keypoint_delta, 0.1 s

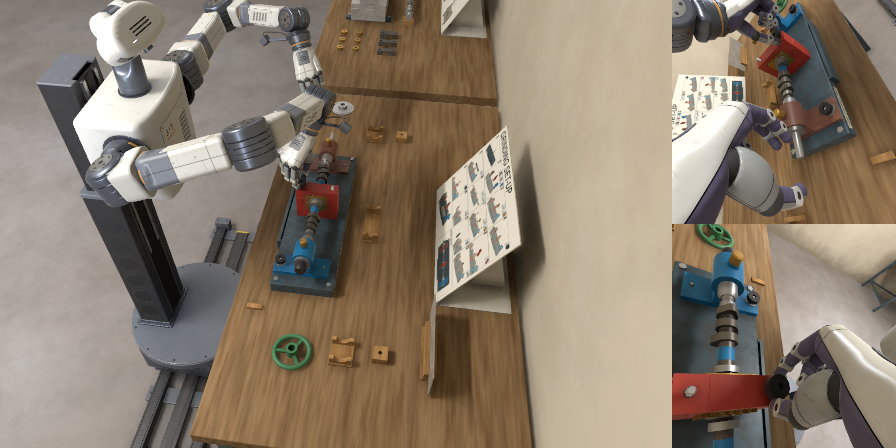R -98 993 1068, 0 100 0, -61 0 -79, 10, tips 10 29 125, 20 63 126, 7 44 72, -10 41 64, -21 40 58. L -76 938 1391, 26 97 3, -10 -1 100, 48, tips 15 -15 124, 24 -78 125, 6 -78 125, -10 -41 66, -22 -39 60. Base. Camera 1145, 0 74 68, 100 0 0

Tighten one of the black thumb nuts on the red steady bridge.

R500500500494499493506499508t510516495i498485495m500500499r500500500l500500500 L500500500500500505500500496t500500500i500500500r500500500l500500500
